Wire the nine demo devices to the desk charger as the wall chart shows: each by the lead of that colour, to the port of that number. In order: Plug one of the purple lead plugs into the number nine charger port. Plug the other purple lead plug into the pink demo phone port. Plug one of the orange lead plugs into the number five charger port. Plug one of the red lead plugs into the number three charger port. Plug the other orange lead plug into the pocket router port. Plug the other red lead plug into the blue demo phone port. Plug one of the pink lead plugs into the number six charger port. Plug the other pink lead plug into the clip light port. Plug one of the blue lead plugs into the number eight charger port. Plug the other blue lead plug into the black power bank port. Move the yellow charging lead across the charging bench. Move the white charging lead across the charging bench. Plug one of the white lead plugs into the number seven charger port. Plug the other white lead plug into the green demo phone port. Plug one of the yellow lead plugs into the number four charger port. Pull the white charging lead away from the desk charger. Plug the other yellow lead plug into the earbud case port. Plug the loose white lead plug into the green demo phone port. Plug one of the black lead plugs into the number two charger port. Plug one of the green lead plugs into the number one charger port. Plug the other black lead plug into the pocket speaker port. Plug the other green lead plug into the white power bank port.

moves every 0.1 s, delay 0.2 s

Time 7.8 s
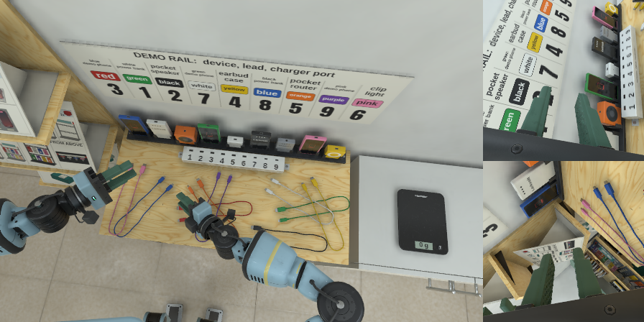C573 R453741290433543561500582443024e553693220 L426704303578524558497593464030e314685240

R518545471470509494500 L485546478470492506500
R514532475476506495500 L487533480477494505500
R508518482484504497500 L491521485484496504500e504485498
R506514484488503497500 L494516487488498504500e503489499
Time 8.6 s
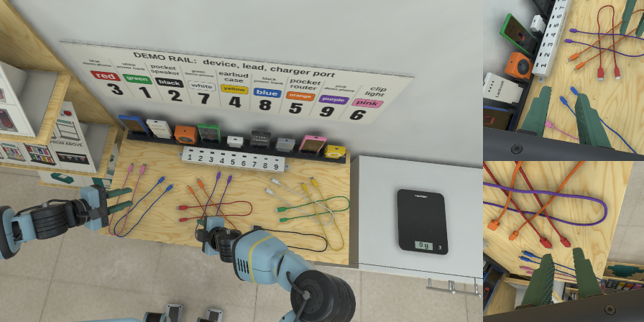C573 R464769271451582530491530405024e537669227 L417732289562568539498550414030e316672238

R507513480487503497500e504507500 L488521476483497506500e497505499
R506511479487502497500e511513498 L488520475483496506500e499503500
R507512479487502497500e516520496 L486521471481496508500e499502500
R507509480488502497500e516520495 L484520467480496509500e500501500
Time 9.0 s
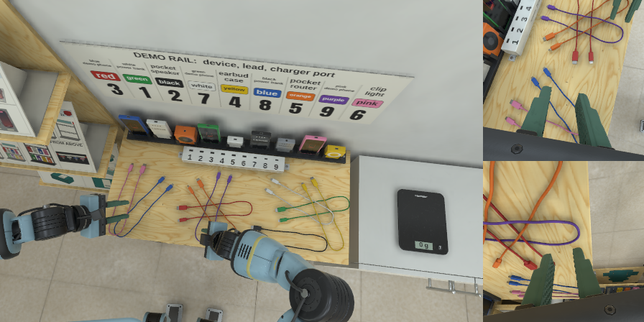C573 R467774263455588516488512401024e539672227 L412741279554581524500528404030e315674237

R505505486492501498500e511513496 L485515470483497508500e499500499
L488511477486498506500
L492506486492499504500
L497502495497500502500
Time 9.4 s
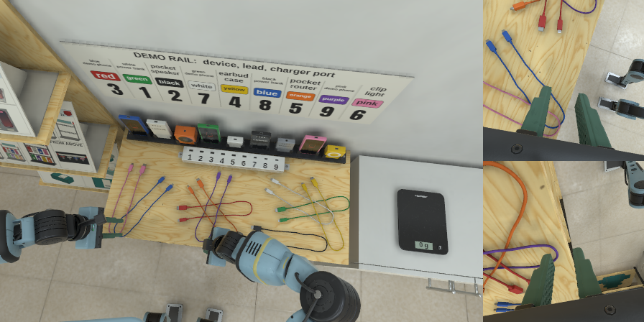C573 R470777257458591506486500401024e544677225 L405748267544590504503503400030e314675237

hold
hold
R493501504500503500490e496505504
R486501508500506500500e493507507
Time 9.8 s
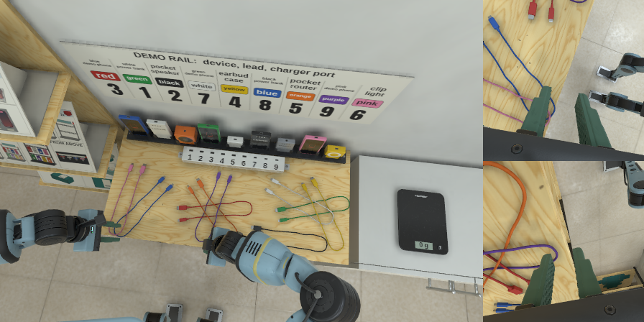C573 R469777257458591506486500401024e544677225 L405749265542591501503500400030e314675237

R484504510500507500500e491510509
R484507509500507500500e489512510
R489509506500505500500e494513507
R496510503500503500500e499513503 L500500500
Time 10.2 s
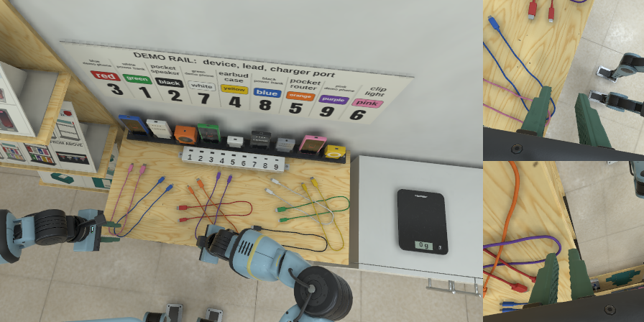C573 R463779261459591510476500403014e540682229 L405749265542591501503500400030e314674237

R499510500e502513501
R500505501e503509499
R500503500e503506499
hold
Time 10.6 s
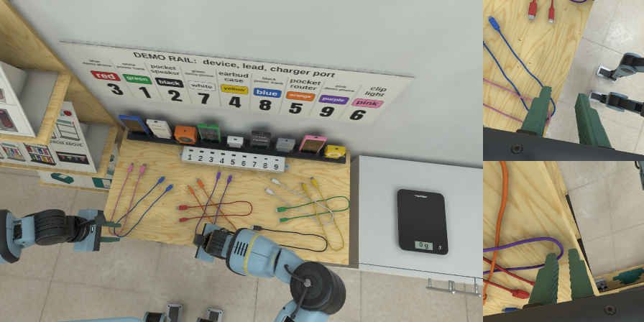C573 R462783262459591511474500404014e540687230 L405749265542591501503500400030e314675237

hold
hold
R500501500
R500503500
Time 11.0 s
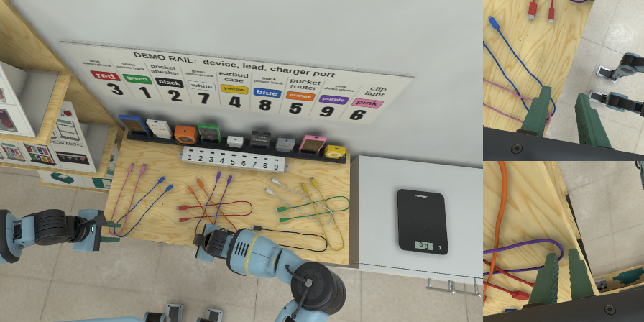C573 R462783262459591511474500404014e541687230 L405749265542591501503500400030e314675237

R500504500e502508499
R500504500e504511498
R501504500e504510498
R501505499e504510498
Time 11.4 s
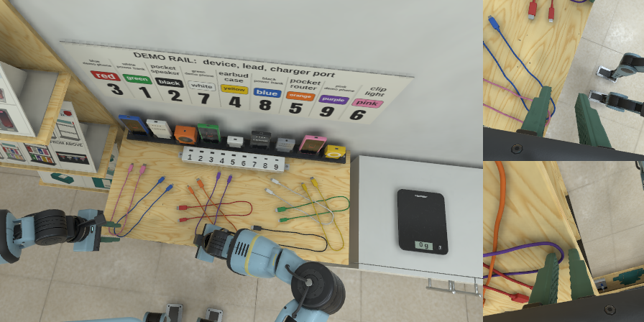C573 R462784262459591511474500404014e542690229 L405749265542591501503500400030e314674237

R500500500e500499500
hold
hold
hold
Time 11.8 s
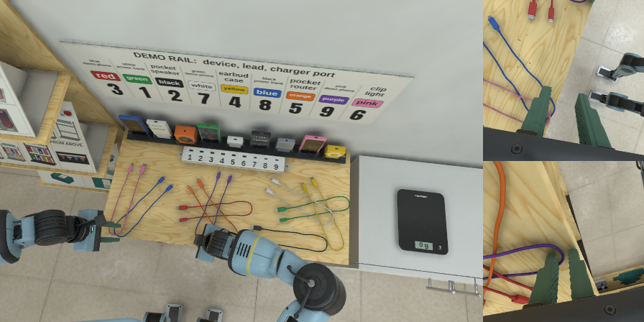C573 R462784262459591511474500404014e542691229 L405749265542591501503500400030e314674237

hold
hold
R500500499500500500486
hold
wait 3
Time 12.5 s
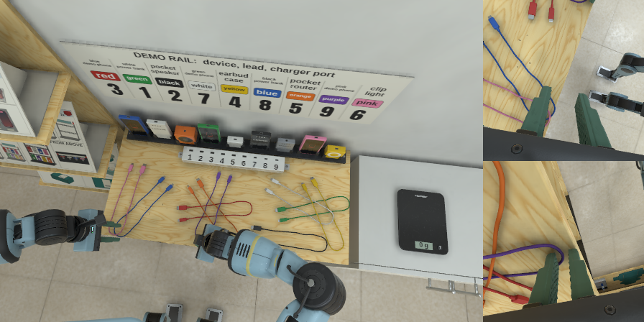C573 R462784262459591511474500404014e542691229 L405749265542591501503500400030e314674237

hold
hold
hold
hold
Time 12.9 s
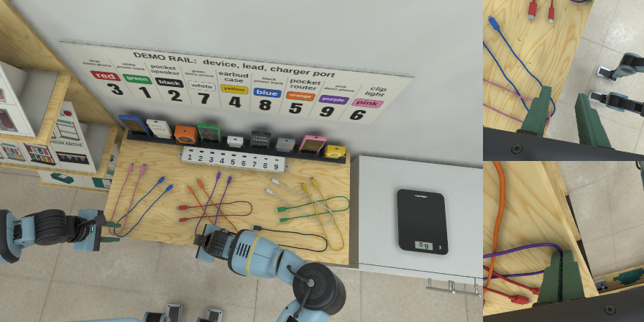C573 R462784262459591511474500404001e542691229 L405749265542591501503500400030e314674237

R500491501e504500497
R500481502e510499493
R501472504
R501466504
R501463505
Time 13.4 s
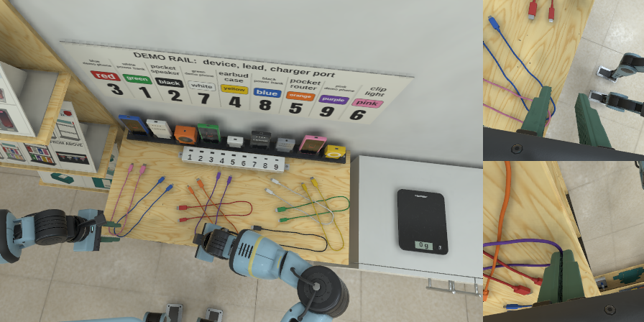C573 R462779262459591511473500404001e544690228 L405749265542591501503500400030e314675237

R501463506
R501463507
R502464507e502483494
R502464509e500482495
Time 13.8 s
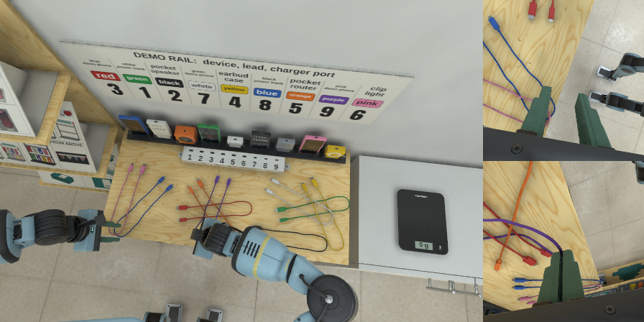C573 R463760265459591511473500404001e548682223 L405749265542591501503500400030e314675237

R502463511
R503465512
R503465513
R503466514e497488499
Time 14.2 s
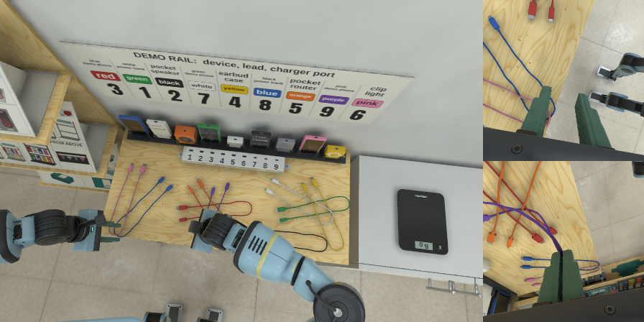C573 R463746268459591511473500404001e548676221 L405749265542591501503500400030e314675237

R503466514e497486497
R503466514e495487499
R503466515
R503465515
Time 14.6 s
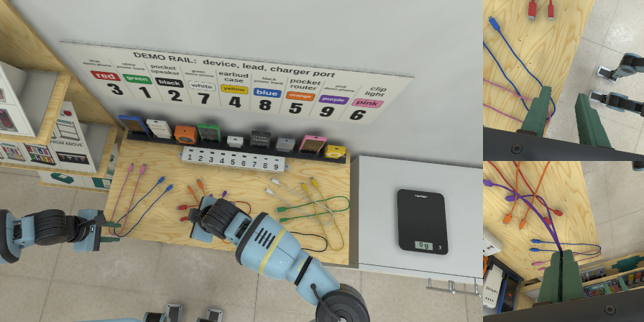C573 R465729275459591511474500404001e547670220 L405749265542591501503500400030e314674237

R503466514
R503470513
R503476511e492490502
R502482508
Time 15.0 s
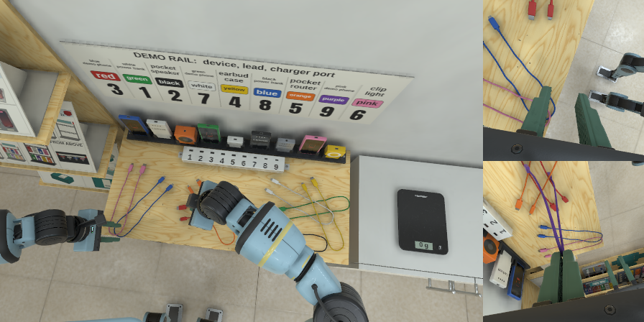C573 R467714281459591511474500404001e544666221 L405749265542591501503500400030e314674237

R501486506
hold
R500498501
hold
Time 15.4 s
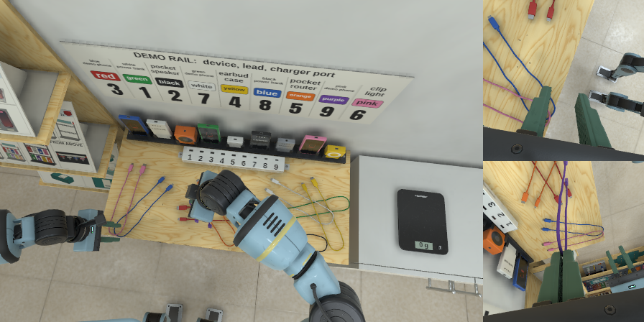C573 R467708284459591511474500404001e542664221 L405749265542591501503500400030e314674237

L500500500
hold
hold
hold
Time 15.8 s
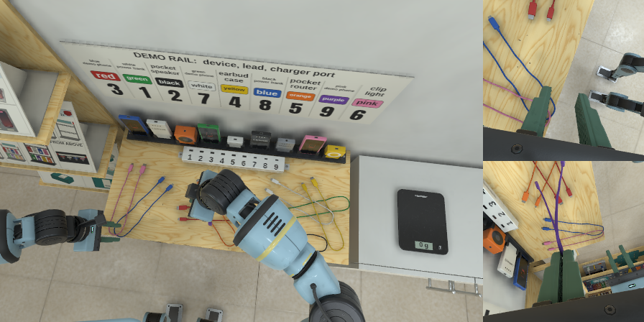C573 R467708284459591511474500404001e542664221 L405749265542591501503500400030e314674237

hold
hold
hold
hold
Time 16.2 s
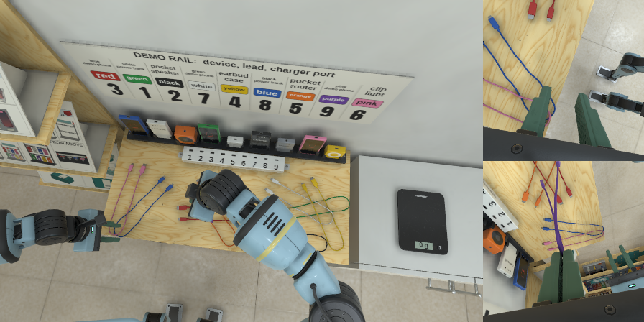C573 R467708284459591511474500404001e542664221 L405749265542591501503500400030e314674237

hold
hold
hold
hold
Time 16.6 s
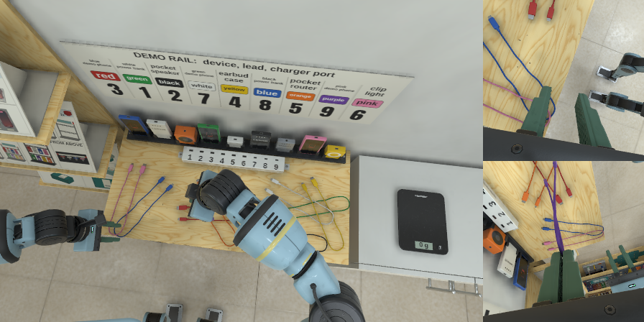C573 R467708284459591511474500404001e542664221 L405749265542591501503500400030e314674237

hold
hold
hold
hold
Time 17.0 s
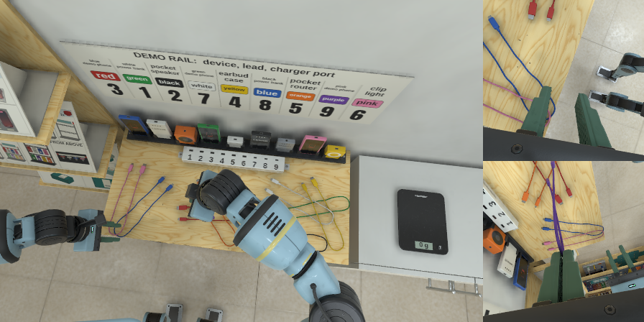C573 R467708284459591511474500404001e542664221 L405749265542591501503500400030e314674237

hold
hold
hold
hold
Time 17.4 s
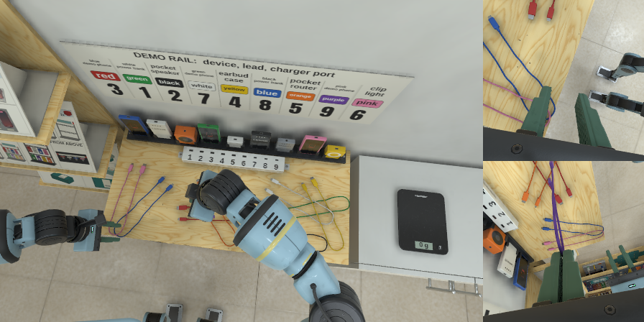C573 R467708284459591511474500404001e542664221 L405749265542591501503500400030e314674237

hold
hold
hold
hold
